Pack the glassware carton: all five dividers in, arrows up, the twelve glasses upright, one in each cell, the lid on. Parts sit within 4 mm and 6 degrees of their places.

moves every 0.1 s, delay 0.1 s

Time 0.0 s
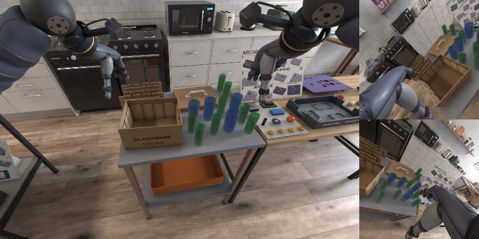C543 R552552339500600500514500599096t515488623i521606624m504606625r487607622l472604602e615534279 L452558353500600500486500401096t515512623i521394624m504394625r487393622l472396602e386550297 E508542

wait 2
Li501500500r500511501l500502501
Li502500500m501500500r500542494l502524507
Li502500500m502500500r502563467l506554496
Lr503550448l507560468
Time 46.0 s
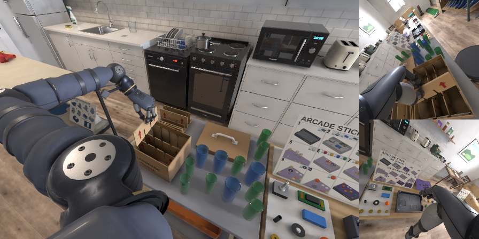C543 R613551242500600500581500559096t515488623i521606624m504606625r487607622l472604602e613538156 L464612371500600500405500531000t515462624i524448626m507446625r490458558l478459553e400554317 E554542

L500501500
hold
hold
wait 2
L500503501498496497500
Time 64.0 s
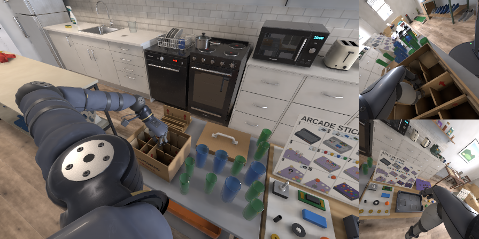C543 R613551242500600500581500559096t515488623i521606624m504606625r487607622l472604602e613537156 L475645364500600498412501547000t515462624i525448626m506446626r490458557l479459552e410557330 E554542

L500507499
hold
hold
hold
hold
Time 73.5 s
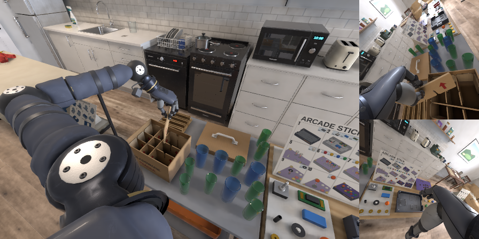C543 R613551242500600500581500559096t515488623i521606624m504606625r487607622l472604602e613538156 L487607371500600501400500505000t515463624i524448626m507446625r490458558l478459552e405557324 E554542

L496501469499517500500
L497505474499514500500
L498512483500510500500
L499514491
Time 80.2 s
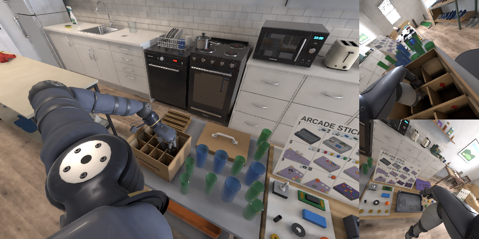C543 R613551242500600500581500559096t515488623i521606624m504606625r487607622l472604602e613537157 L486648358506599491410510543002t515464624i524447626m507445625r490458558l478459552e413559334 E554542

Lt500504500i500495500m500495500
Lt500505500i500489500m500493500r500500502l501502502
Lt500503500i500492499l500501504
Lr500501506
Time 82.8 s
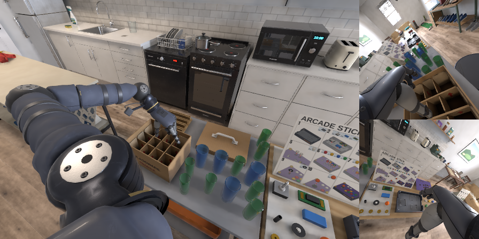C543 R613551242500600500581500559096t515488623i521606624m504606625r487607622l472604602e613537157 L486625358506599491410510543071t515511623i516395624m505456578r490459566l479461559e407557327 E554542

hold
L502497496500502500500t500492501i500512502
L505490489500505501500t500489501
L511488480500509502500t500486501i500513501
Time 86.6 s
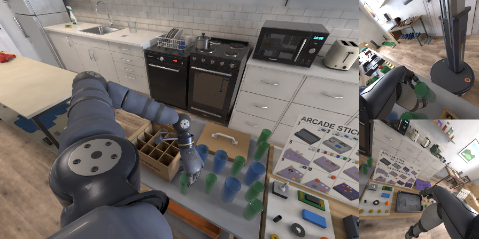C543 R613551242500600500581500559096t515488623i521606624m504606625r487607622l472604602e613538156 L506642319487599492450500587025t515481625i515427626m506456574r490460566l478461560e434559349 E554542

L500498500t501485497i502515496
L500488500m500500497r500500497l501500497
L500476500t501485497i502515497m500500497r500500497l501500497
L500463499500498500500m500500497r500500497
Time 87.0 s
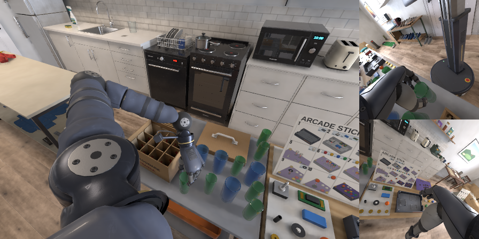C543 R613551242500600500581500559096t515488623i521606624m504606625r487607622l472604602e613538156 L506639319487599492450500587023t515480624i515429625m507456571r490460563l479461556e433558348 E554542

L500454499500496501500m500500497r500500497l500500498
L499449500500496501500m500500497r500500497l500500498
L498449502500495500500
L495450508500494500500m500500497r500499498l500499498
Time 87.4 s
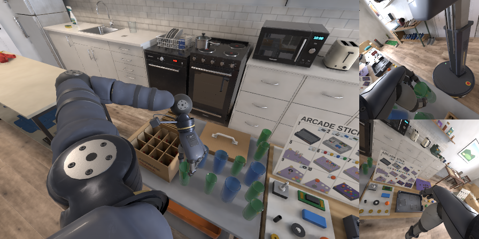C543 R613551242500600500581500559096t515488623i521606624m504606625r487607622l472604602e613538157 L505619319487599492446500584023t515480624i515429625m507456567r491460559l479461553e426556344 E554542

Re500500499 L489454515500494501500e482504487
L481464525500493501500
L475476534499493500500m500499498r499499499l500499499
L470488540499494500500
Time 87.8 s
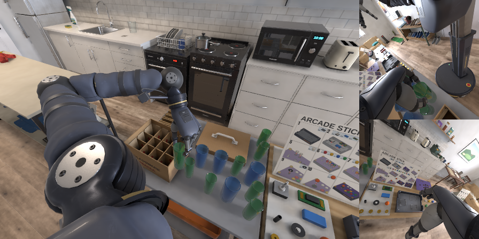C543 R613551242500600500581500559096t515488623i521606624m504606625r487607622l472604602e613537156 L499601328488599491437500578023t515480624i515429625m507456564r491459558l479460552e417557338 E554542

L469495542500495501500
L469499542500495501500r500499499l500499499
L469501542500495501500e493504492
L469501542500495501500
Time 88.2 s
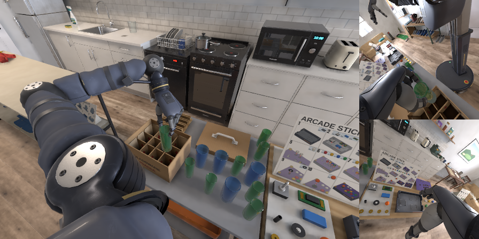C543 R613551242500600500581500559096t515488623i521606624m504606625r487607622l472604602e613537156 L486598345489599489431501572023t515480624i515429625m507455563r490458557l478459551e411558332 E554542

L470501542501495501500
L472501538501495501500
L477502533501496500500
L483509524
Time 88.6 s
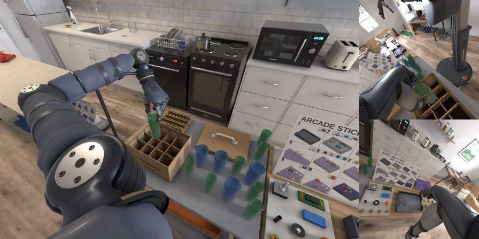C543 R613551242500600500581500559096t515488623i521606624m504606625r487607622l472604602e613538156 L473599362490599488426501567023t515480624i515429625m507455563r490458556l478458551e410559330 E554542

L490515515500499501500
L495517507
L499515502
L500510500
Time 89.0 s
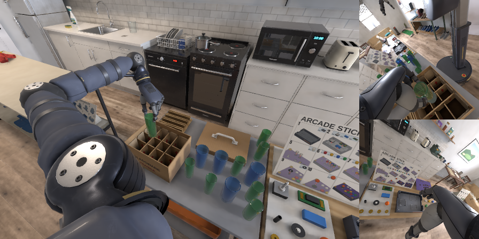C543 R613551242500600500581500559096t515488623i521606624m504606625r487607622l472604602e613538156 L469605368490599488425500566023t515480624i515429625m507455563r490458556l478458551e411558331 E554542

L500505499
hold
hold
hold
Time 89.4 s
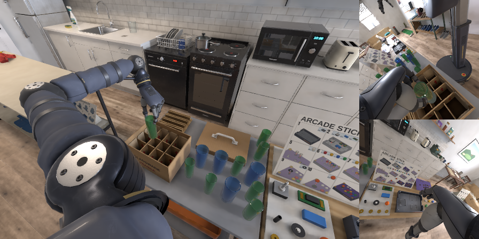C543 R613551242500600500581500559096t515488623i521606624m504606625r487607622l472604602e613538156 L469607368490599488425500566023t515480624i515429625m507455563r490458556l478458551e411558331 E554542

L500509501
L500519501e502503502
L500524500e502504502
L501525500501500500500
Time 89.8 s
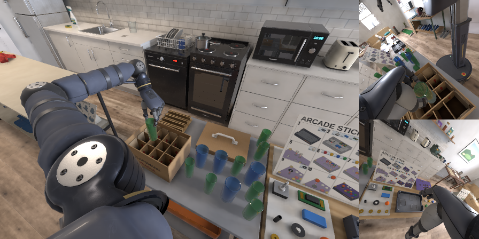C543 R613551242500600500581500559096t515488623i521606624m504606625r487607622l472604602e613537156 L469612368490599488425500566023t515480624i515429625m507455563r490458556l478458551e411558332 E554542

L501527500
L500529500
L500531500
L500532500
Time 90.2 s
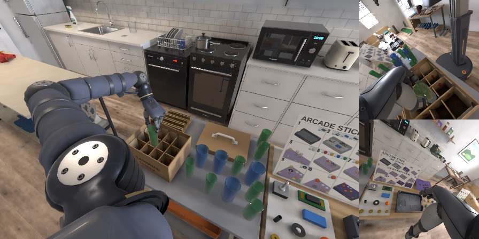C543 R613551242500600500581500559096t515488623i521606624m504606625r487607622l472604602e613537156 L469625368489599488425500566023t515480624i515429625m507455563r490458556l478458551e412558333 E554542

L500528500
L500523500
L500519500
L500516499
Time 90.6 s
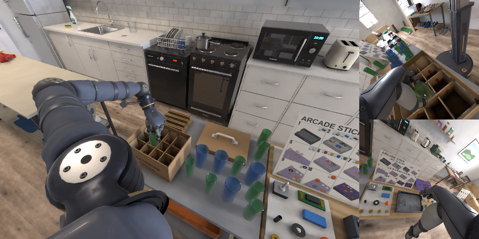C543 R613551242500600500581500559096t515488623i521606624m504606625r487607622l472604602e613537156 L470637368489599488425500566023t515480624i515429625m507455563r490458556l478458551e415558336 E554542

L500511500
L500505500
hold
hold
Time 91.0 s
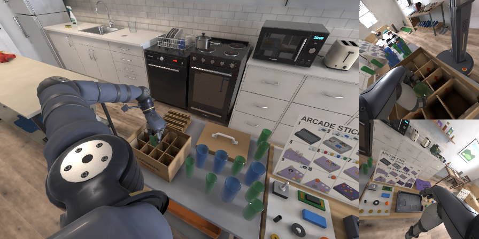C543 R613551242500600500581500559096t515488623i521606624m504606625r487607622l472604602e613537156 L469641368489599489425500566023t515480624i515429625m507455563r490458556l478458551e417557338 E554542

hold
hold
L500500500t501489498i501511498r500499500
Lt500496499i500504499
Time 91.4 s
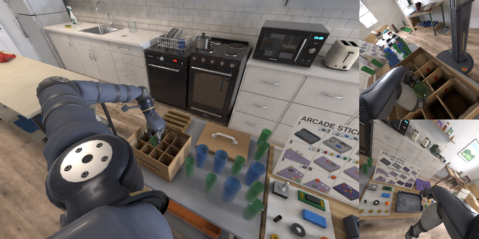C543 R613551242500600500581500559096t515488623i521606624m504606625r487607622l472604602e613537156 L469641368489599489425499566023t515480624i515428626m507455563r490458556l478458551e417557338 E554542

Lt500501500i500499500r500501500
Lt500502500i500498500r500501500
Lt500503500i500497500
Li500497500
Lt500502500
Lt501500500i500498500m500501502r500500502l500501501
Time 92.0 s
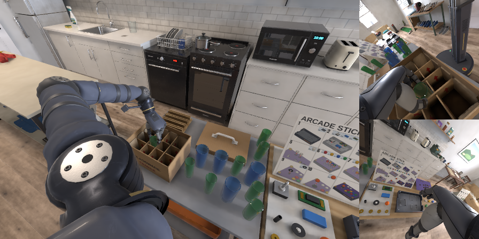C543 R613551242500600500581500559096t515488623i521606624m504606625r487607622l472604602e613537156 L469641368489599489425499566029t515484624i515424626m507455563r490458556l478458550e417557338 E554542

L500498500t500499500i500499500m500501506r500500504l500502505
L500488500t500499500m500501508r500501503l500501504
L501475499m500501507r500501506l501502504
L504463499500498500500m500500505l501501504
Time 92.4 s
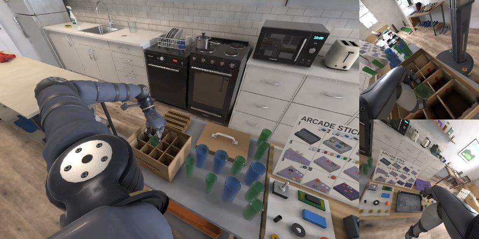C543 R613551242500600500581500559096t515488623i521606624m504606625r487607622l472604602e613537156 L470635368490599489425500566028t515483624i515423626m507457571r490459561l478460555e415557336 E554542

L510457501500496500500r500500504l501501504e493503493
L527467503499491500500m500499502e501504500
L544482504499486500500r500500502e511500511
L552494505500483500500
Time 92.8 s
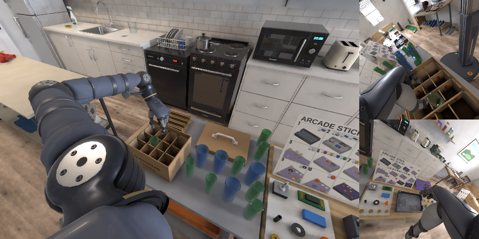C542 R613551242500600500581500559096t515488623i521606624m504606625r487607622l472604602e613538157 L478622369491599488418500558028t515483624i515423626m507456574r490459565l479461559e414559335 E554542

L554499506500482500500l500500501
L554499506500482500500
L554500505500482500500
L554501504501482499500
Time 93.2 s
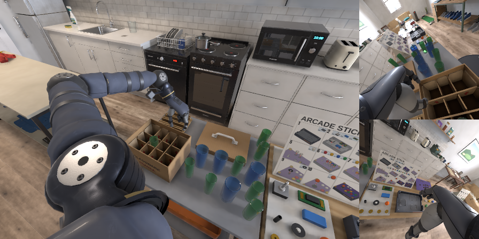C543 R613551242500600500581500559096t515488623i521606624m504606625r487607622l472604602e613537156 L501621371494599485406499535029t515483624i515423626m507456574r490460566l479461560e422557341 E554542

L554501505501482499500
L554500505500482499500
L555500505500482499500
Re500500499 L555501506501481500500e534493515
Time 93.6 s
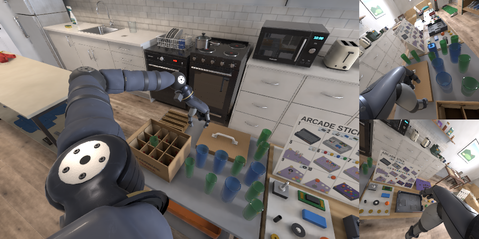C543 R613551242500600500581500559096t515488623i521606624m504606625r487607622l472604602e613537156 L524621373498599484400500509029t515483624i515423626m507456574r490460566l479461560e433555349 E554542

L554501506501481500500e536491514
L554500506501482499500
L554501505501482499500
L554500505501482500500
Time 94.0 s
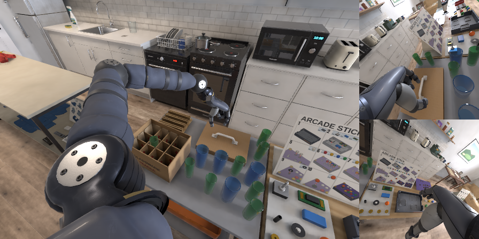C543 R613551242500600500581500559096t515488623i521606624m504606625r487607622l472604602e613537156 L548621376503599484402500482029t515483624i515423626m507456574r490460566l479461560e449552355 E554542

L554500505501482500500e549487506
L554501505501481500500
L555500506501481500500
L555500506501482500500
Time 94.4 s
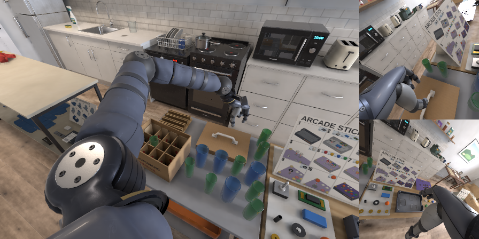C543 R613551242500600500581500559096t515488623i521606624m504606625r487607622l472604602e613537156 L572621378506599485410499456029t515483624i515423626m507456574r490460566l479461560e470548358 E554542

L554501506501482499500
L554501505501481499500e558496486
L553501505502482500500
L551504505502483500500
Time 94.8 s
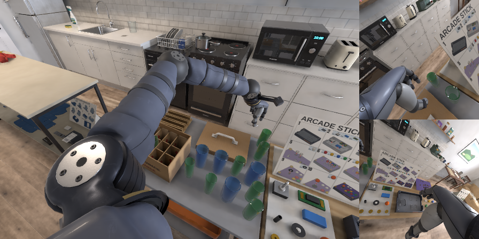C543 R613551242500600500581500559096t515488623i521606624m504606625r487607622l472604602e613537156 L595621380511599487425500433029t515483624i515423626m507456574r490460566l479461560e495546354 E554542

L545510504501485500500
L529517503501490500500
L512521502501495500500
L502517502
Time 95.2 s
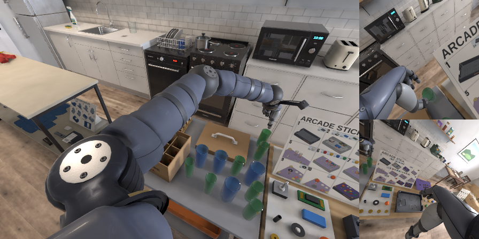C543 R613551242500600500581500559096t515488623i521606624m504606625r487607622l472604602e612537157 L611626382512599490438500421029t515483624i515423626m507456574r490460566l479461560e515552345 E554542

L500508502
L500503501
hold
hold
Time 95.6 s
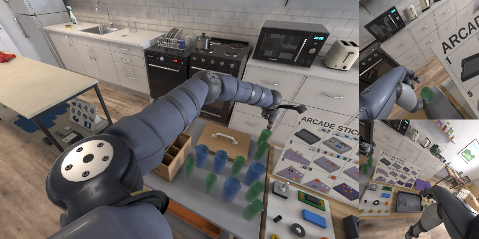C543 R613551242500600500581500559096t515488623i521606624m504606625r487607622l472604602e613537156 L611630382513599491439500421029t515483624i515423626m507456574r490460566l479461560e518556344 E554542

hold
hold
hold
L499499500
hold
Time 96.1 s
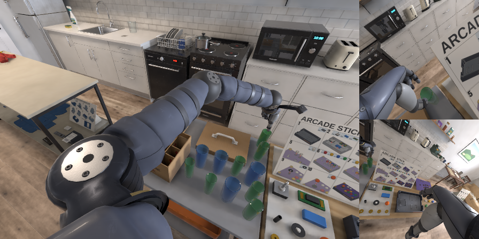C543 R613551242500600500581500559096t515488623i521606624m504606625r487607622l472604602e613537156 L611630382513599491439500421029t515483624i515423626m507456574r490460566l479461560e518556344 E554542

hold
hold
L499510500t500503500i500497500
L499521500e504510496
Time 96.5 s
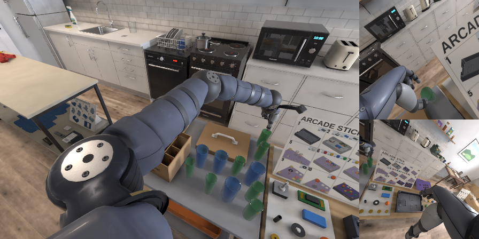C543 R613551242500600500581500559096t515488623i521606624m504606625r487607622l472604602e613537156 L611630382513599491439500421029t515483624i515423626m507456574r490460566l479461560e517556344 E554542

L500527499
L501524500
L500517499
L500508500
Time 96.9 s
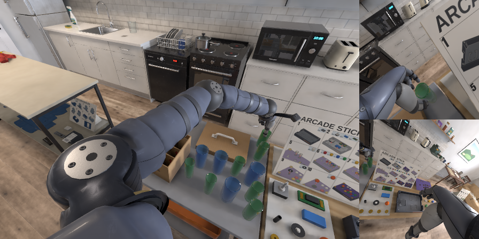C543 R613552242500600500581500559096t515488623i521606624m504606625r487607622l472604602e613538156 L611641382512599491439500421033t515486624i515420626m507456574r490460566l479461560e520562342 E554542

hold
L499500500
hold
hold
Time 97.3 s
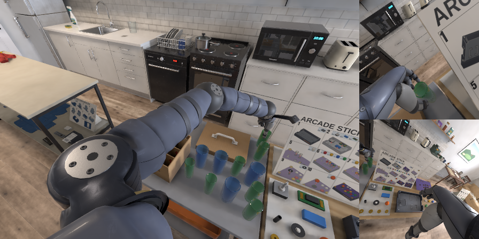C543 R613552242500600500581500559096t515488623i521606624m504606625r487607622l472604602e613538156 L611642382513599491439500421033t515486624i515420626m507456574r490460566l479461560e520563342 E554542

Lt500495500i500504500
Lt500494500i500505500
Li500505500
L500500500t500496500i500505500
Lt500501500i500505500
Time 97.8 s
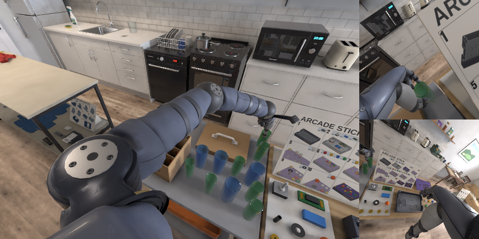C543 R613552242500600500581500559096t515488623i521606624m504606625r487607622l472604602e613538156 L611642382513599491439500421025t515481624i515425626m507456574r490460566l479461560e520563342 E554542

Lt500496499i500505499l500499499
Lt500490498i501509498m500500497r500500497l500499498
Lt501484497i502513497l501500497
L500498500m500500497r500500497l501500497
L500488500t501485497i501514497m500500497r500500497
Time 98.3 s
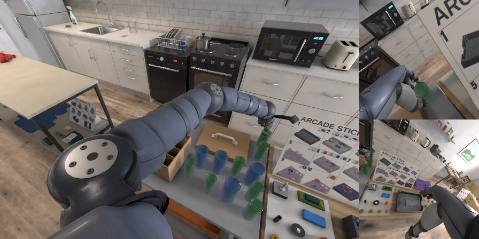C543 R613552242500600500581500559096t515488623i521606624m504606625r487607622l472604602e613538156 L611642382512599491439500421023t515480624i515427625m507456572r490460564l479461558e520564342 E554542

L500475500i501514497m500500497l500500498
L500461500m500500497r500500497l500500498
Re500501500 L499452499500501500500e491469507
L498446500m500500497r499500497l500499498e489466506
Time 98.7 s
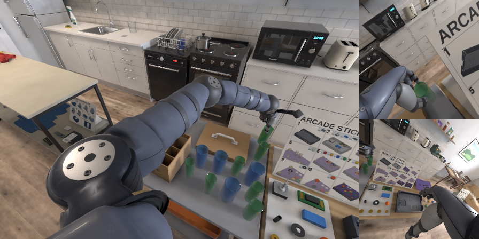C543 R613552242500600500581500559096t515488623i521606624m504606625r487607622l472604602e613538156 L611633382513599491439500421023t515480624i515427625m507456568r491460561l479461555e518557344 E554542

L497446499499502500500e488471506
L490449498m500500497r500499498l500499498e482471508
L480454496500502500500e473468510
L465464495500502501500
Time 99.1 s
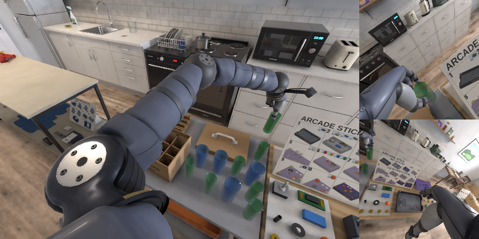C543 R613551242500600500581500559096t515488623i521606624m504606625r487607622l472604602e613537156 L609610382513599490437500422023t515480624i515427625m507456565r490460558l478460553e511543347 E554542

L454477494m500499499r500499499l500499499
L449489493499502500500
L447497492e443502515
L447500492r499499499e443506511
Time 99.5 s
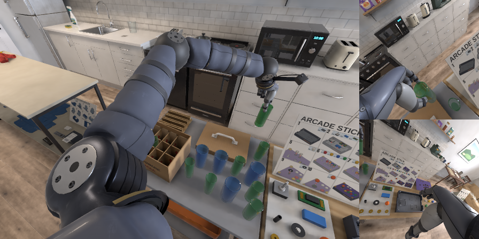C543 R613551242500600500581500559096t515488623i521606624m504606625r487607622l472604602e613537156 L592599379512599490436500424023t515480624i515427625m507455563r490458557l478459551e492534353 E554542

L447500492500502501500e445505506
L447500491e445506502
L446501491e444515500
L446501491499502500500e443521496
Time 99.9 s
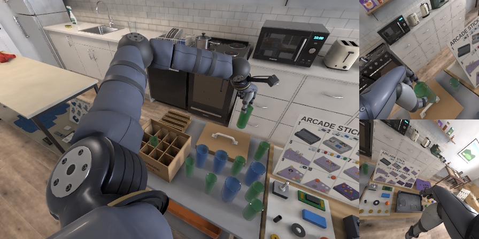C543 R613551242500600500581500559096t515488623i521606624m504606625r487607622l472604602e613537156 L569598375512599490434501425023t515480624i515427625m507455563r490458556l478458551e467536356 E554542

L446501492
L446500493500502501500
L447500492
L447501491499501501500
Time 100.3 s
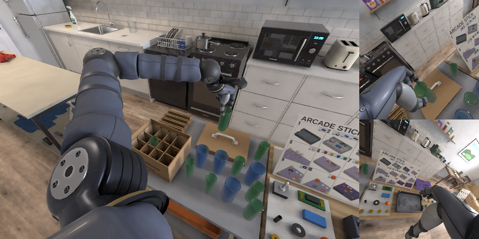C543 R613551242500600500581500559096t515488623i521606624m504606625r487607622l472604602e613537156 L546598372512599490432501426023t515480624i515427625m507455563r490458556l478458551e442545352 E554542

L446501492499502501500
L446500492
L446500492
L447500492500502500500e463538460
